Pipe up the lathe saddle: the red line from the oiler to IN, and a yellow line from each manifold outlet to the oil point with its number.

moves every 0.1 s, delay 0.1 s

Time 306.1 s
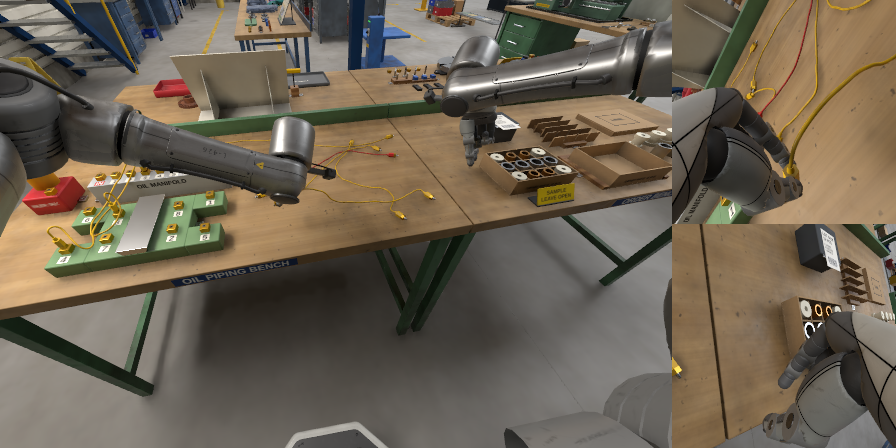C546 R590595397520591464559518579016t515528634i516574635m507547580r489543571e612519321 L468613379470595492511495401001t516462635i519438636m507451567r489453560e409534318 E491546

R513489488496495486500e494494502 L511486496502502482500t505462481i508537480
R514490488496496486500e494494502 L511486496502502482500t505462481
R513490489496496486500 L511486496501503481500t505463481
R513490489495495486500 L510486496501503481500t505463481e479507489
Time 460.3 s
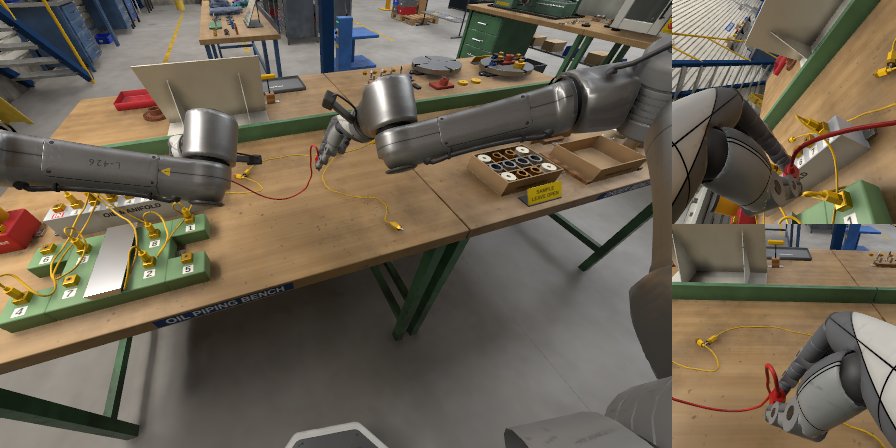C546 R491587383448586499498500600002t516537634i517562636m507549568r489547560e605530330 L418592369455589501550526417001t517461634i517438636m507451568r489453560e383534301 E491546

R462490502500494500500t503521493i503481493 L459474478509491489500t505463482e465489457
R461490502501494500500t504525490i504477490 L458475478509491489500t505463482e468489454
R459489503501494501500t504527489i504473488 L457473477509490488500t505463482e470490450
R459490503501494501500t505531486i506470485 L456474476509490488500t505463482e474491448
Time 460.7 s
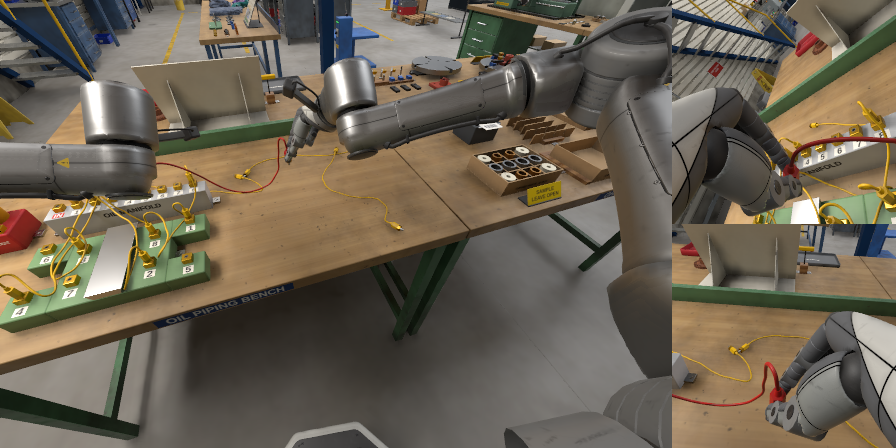C546 R474583384449586494488500599001t516538634i517563636m507549568r489546560e590528336 L400582360471595509565527429001t517461634i517438636m507451568r489453560e366529281 E491546

R459489502501494500500t505534484i507467483 L457473477509491488500t505467484i507533483e477495447
R459490502500494500500t506537481i508464480 L457473477509491488500t503473489i505527488m500500499r500500499
R460490502500494501500t506537481i508464480 L458474477509490489500t502481494i503519493
R465491502501495501500t506537482e465496503 L464477479508491490500t502482494i503518493
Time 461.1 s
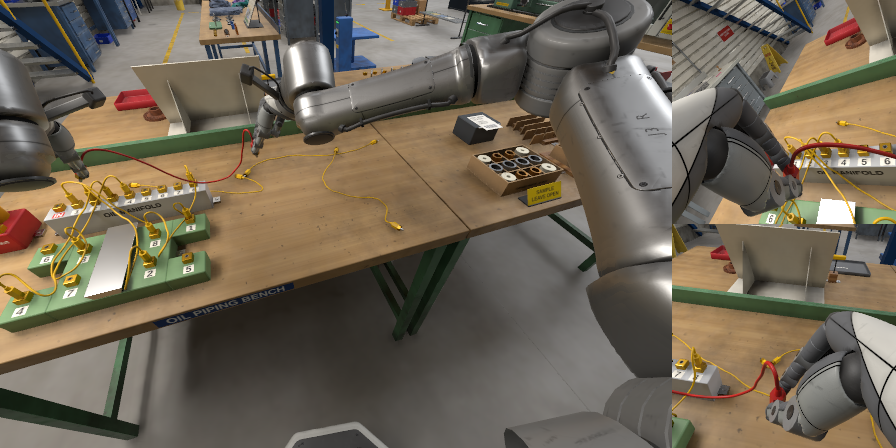C546 R455579386450586488479501598001t517539634i517562636m507549568r489546560e574525339 L382571351487597520579522443001t517461634i517437636m507451567r489453560e356526257 E491546

R472492502501496500500t506536482 L471480483507493492500t502482494
R481494501500497500500t506536482 L479485488505495494500t502481493
R488496500500498501500t505534484i507467483 L487491492503497496500
R495498500t504530486i506470485r500501499 L495495496
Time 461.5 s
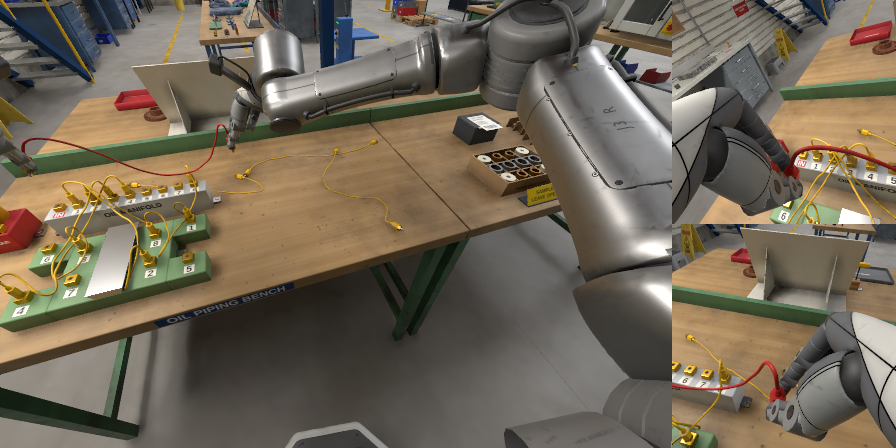C546 R444577387451586485473501596001t517539634i517562636m507549568r489546560e562523340 L371564345497596528586517452002t516462635i517437636m507451567r489453560e353524239 E491546

Rt503523491i504477490m500500499 Lt502482494m500500501
Rt503517494i503482493 Lt502482494
Lt502481494
Rt503518494 Lt502481493r500500501
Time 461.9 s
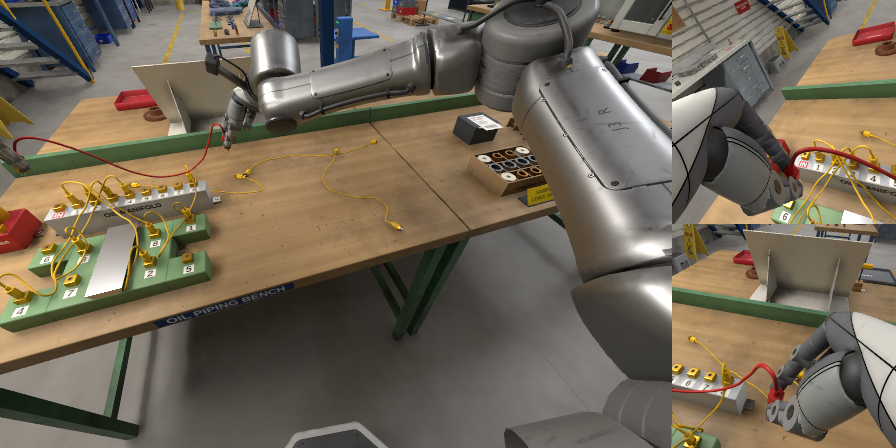C546 R443577386450586485472500596002t516538634i520563636m507549567r489547560e560524340 L369563344497596529587517453002t516462635i517437636m507451568r489453560e353523237 E491546

hold
R503498499 L502498499
R504498499 L503499499t502481493
R504499499 L503499499t502481493
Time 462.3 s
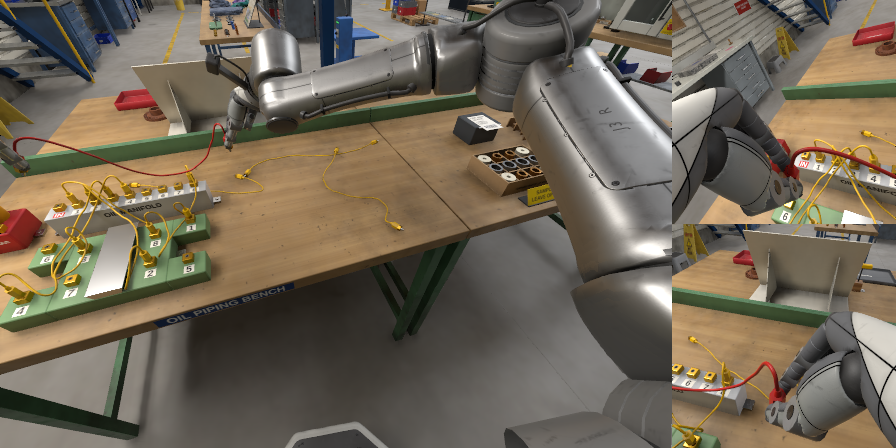C546 R443577387450586486472500596002t516538634i517562636m507549567r489547560e561524340 L370563344497596529587517453002t516462635i517437636m507451568r489453560e353523237 E491546

Lt502481493
Lt502481494
Lt502481494
Lt502481493
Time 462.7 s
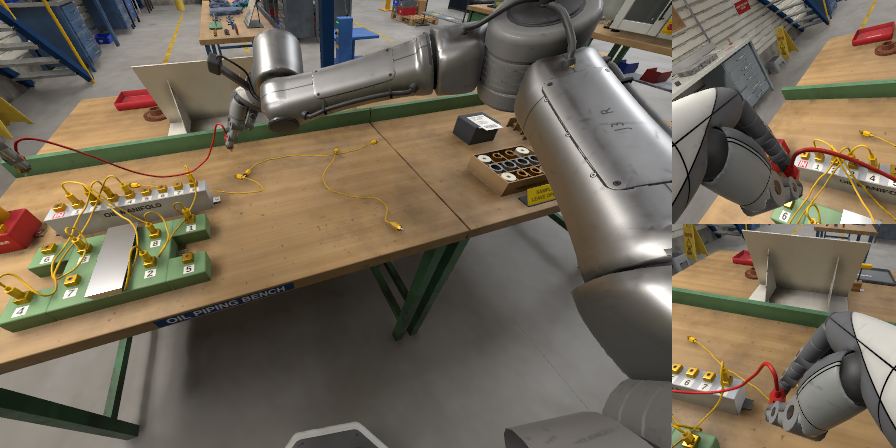C546 R444577387450586486472500596002t516538634i517562636m507549567r489547560e561524340 L370563344497596529587517453002t516462635i517438636m507451568r489453560e353523237 E491546

Lt502481493
L502498499t502481493 B501501501
Lt502481493 B505506505
Lt502481493 B512515513
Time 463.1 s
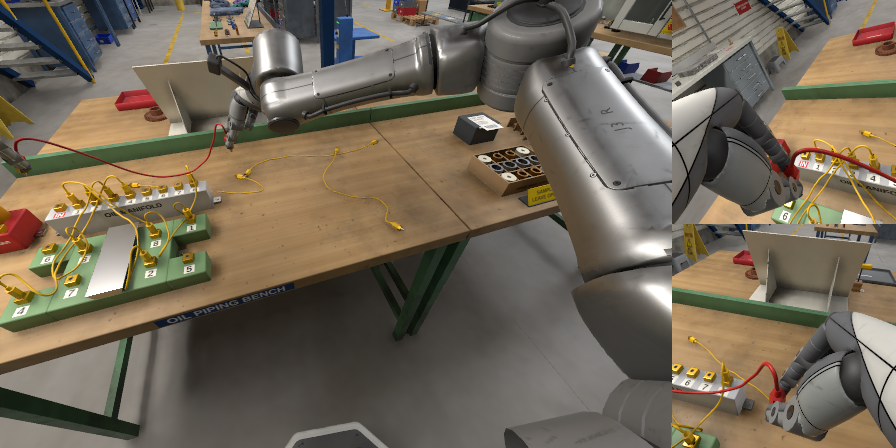C546 R443576387450585486472500596002t516538634i517562636m507549567r489547560e561524340 L370563344497596529587517453002t516462635i517437636m507451568r489453560e353523237 E491546

Lt502481493 B520525523
Lt502481494 B527534531
Lt502481494 B533541537
Lt502481494 B537546541
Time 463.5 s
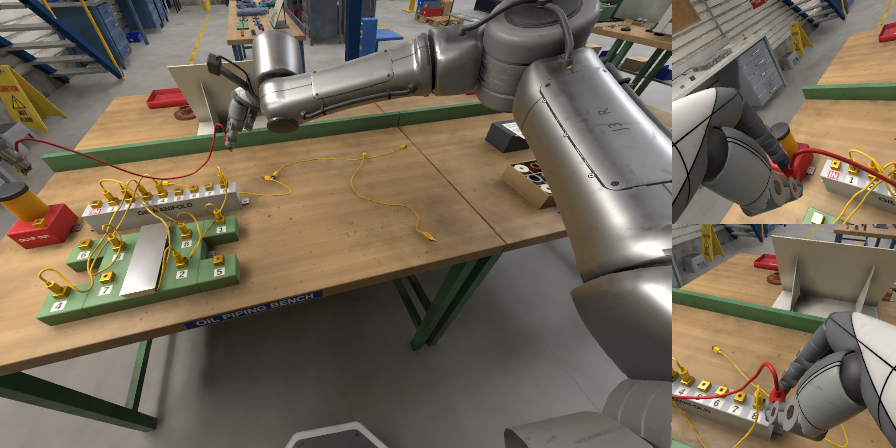C546 R443577387450585485472500596002t516538634i517562636m507549567r489547560e564524338 L369563345496596529587517453002t516462635i517438636m507451568r489453560e355524238 E491546

Lt502481493 B538549544
Lt502481493 B538550545
Lt502481493 B537548543
Lt502481493 B534544540
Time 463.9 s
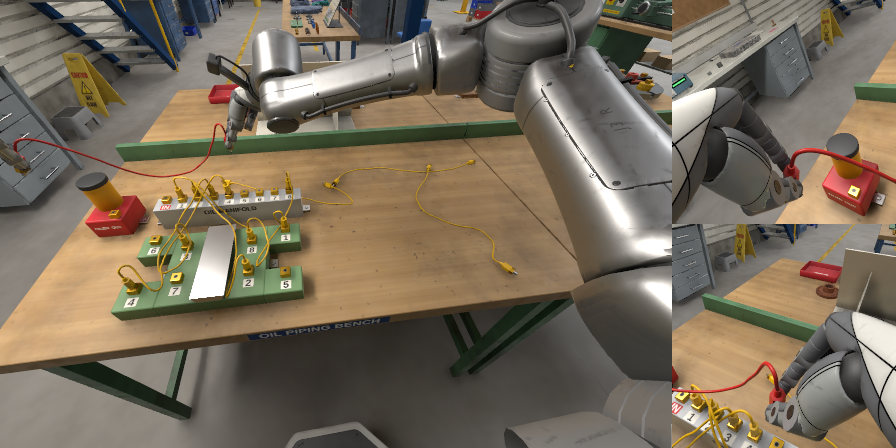C546 R443577386450586485472500596002t516538634i517562636m507549567r489547560e566524337 L370563344497596529587517453002t516462635i517437636m507451568r489453560e356523237 E491546

Lt502481493 B530538534
Lt502481493 B524530527
Lt502481494 B517521519
Lt502481494 B508510510
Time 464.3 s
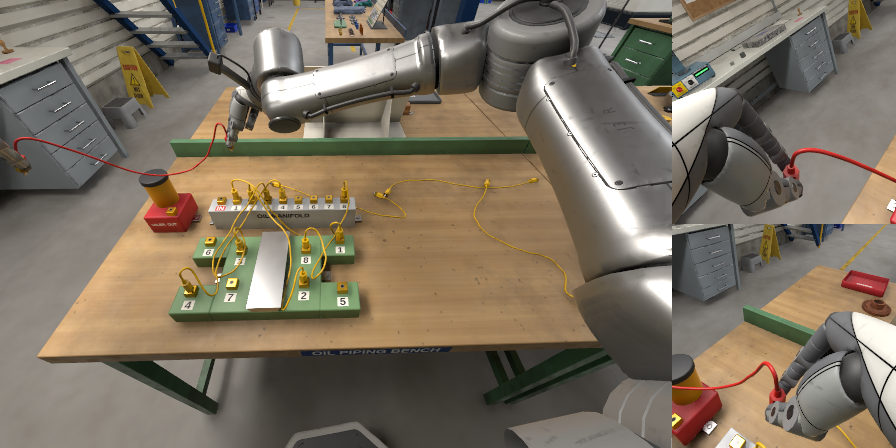C546 R444577386451586485473501596002t516538634i517562636m507549567r489547560e565523338 L371564344497596529587517453002t516462635i517437636m507451568r489453560e356523237 E491546

Lt502481493
Lt502481493
Lt502481493
Lt502481493
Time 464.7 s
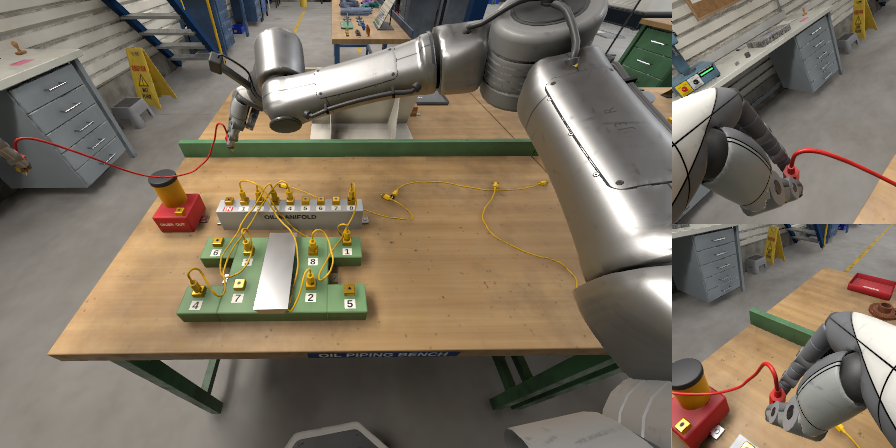C546 R444576387450585486473500596002t516538634i517562636m507549567r489547560e561524341 L370562344497596529587517453002t516462635i517437636m507451568r489453560e352523237 E491546

Lt502481493
Lt502481493
Lt502481494
Lt502481494
